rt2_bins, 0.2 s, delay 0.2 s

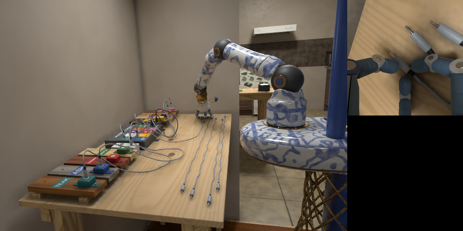R 438 -546 7, -3 -54 -84, 0 84 -54, 21, tips 0 -19 132, 17 9 134, -15 9 132. Base. Camera 248 988 395, 25 -94 -23, -97 -24 -6

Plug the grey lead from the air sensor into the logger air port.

0 128 128 128 128 128 128 221 128 132 128 121 123 126 132 126 128 128 128 128
